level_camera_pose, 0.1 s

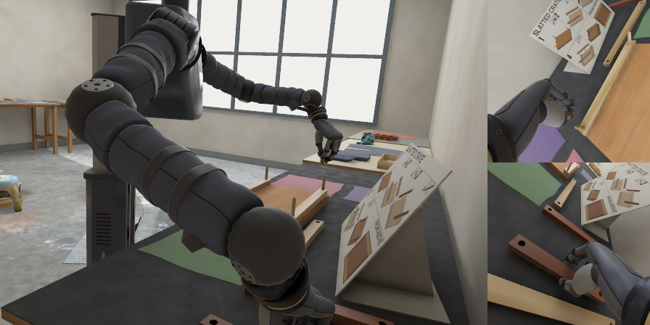R 75 333 413, 0 100 0, 53 0 85, 23, tips 15 25 124, 23 63 125, 6 63 125, -10 40 63, -21 39 58. L 289 196 1195, 0 100 0, -56 0 83, 0, tips 14 -42 122, 24 -49 125, 6 -50 125, -10 -42 60, -21 -40 55. Base. Camera 1160, 1 19 98, 100 -8 0
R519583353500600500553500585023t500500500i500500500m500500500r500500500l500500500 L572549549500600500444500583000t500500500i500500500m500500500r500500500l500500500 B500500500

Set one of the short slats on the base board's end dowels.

R519577353500600500553500585008t501521494i499489497m500490496r500500497l501500498 Lt499500500i499501500m500501499r500500499l500500499
